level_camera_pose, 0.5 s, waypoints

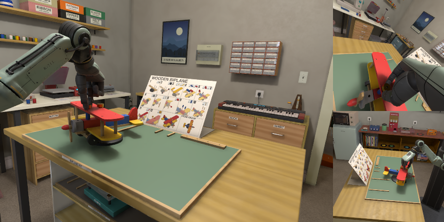R -286 163 778, 0 100 1, 5 0 100, 9, tips 18 36 149, 21 74 150, 9 53 85, -14 50 76. Base. Camera 332, 1 22 98, 100 -5 0
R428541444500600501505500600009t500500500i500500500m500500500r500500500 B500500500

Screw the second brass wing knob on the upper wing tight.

R428540444500600500505500600009t486502500i515499500m500500499
